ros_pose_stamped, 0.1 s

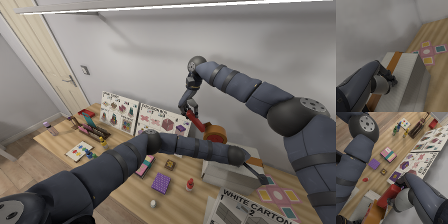R 543 17 1220, -16 -55 -82, 2 83 -56, 16, tips 12 32 124, 17 62 126, 2 63 126, -12 54 122, -27 57 109. L 490 -240 1006, 8 -7 -99, -75 65 -11, 0, tips 14 -48 122, 22 -46 124, 5 -49 124, -13 -51 122, -28 -53 110. Base. Camera 130 25 1568, 75 21 -63, 27 -96 0
right_pose: {position: {x: 0.5432, y: 0.0174, z: 1.2197}, orientation: {x: -0.034, y: -0.954, z: 0.290, w: 0.073}}
right_gripper: {position: 0.0158}
right_thumb: {thumb_x: 0.0120, thumb_y: 0.0319, thumb_z: 0.1235}
right_index: {index_x: 0.0167, index_y: 0.0623, index_z: 0.1257}
right_middle: {middle_x: 0.0018, middle_y: 0.0629, middle_z: 0.1258}
right_ring: {ring_x: -0.0123, ring_y: 0.0539, ring_z: 0.1215}
right_little: {little_x: -0.0271, little_y: 0.0571, little_z: 0.1086}
left_pose: {position: {x: 0.4904, y: -0.2402, z: 1.0063}, orientation: {x: -0.414, y: 0.909, z: -0.050, w: 0.022}}
left_gripper: {position: 0.0000}
left_thumb: {thumb_x: 0.0136, thumb_y: -0.0485, thumb_z: 0.1215}
left_index: {index_x: 0.0216, index_y: -0.0464, index_z: 0.1241}
left_middle: {middle_x: 0.0051, middle_y: -0.0490, middle_z: 0.1240}
left_ring: {ring_x: -0.0126, ring_y: -0.0511, ring_z: 0.1215}
left_little: {little_x: -0.0280, little_y: -0.0533, little_z: 0.1096}
base: {forward: 0.0000, left: 0.0000, turn_left: 0.000}

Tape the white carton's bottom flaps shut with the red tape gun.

right_pose: {position: {x: 0.5455, y: 0.0166, z: 1.2181}, orientation: {x: -0.034, y: -0.954, z: 0.288, w: 0.074}}
right_gripper: {position: 0.0011}
right_thumb: {thumb_x: 0.0173, thumb_y: 0.0647, thumb_z: 0.1089}
right_index: {index_x: 0.0196, index_y: 0.0389, index_z: 0.1161}
right_middle: {middle_x: 0.0037, middle_y: 0.0521, middle_z: 0.1211}
right_ring: {ring_x: -0.0123, ring_y: 0.0541, ring_z: 0.1216}
left_pose: {position: {x: 0.4920, y: -0.2383, z: 0.9952}, orientation: {x: -0.417, y: 0.908, z: -0.043, w: 0.021}}
left_thumb: {thumb_x: 0.0195, thumb_y: -0.0758, thumb_z: 0.1051}
left_index: {index_x: 0.0188, index_y: -0.0314, index_z: 0.1156}
left_middle: {middle_x: 0.0052, middle_y: -0.0409, middle_z: 0.1198}
left_ring: {ring_x: -0.0126, ring_y: -0.0513, ring_z: 0.1215}
left_little: {little_x: -0.0279, little_y: -0.0533, little_z: 0.1096}
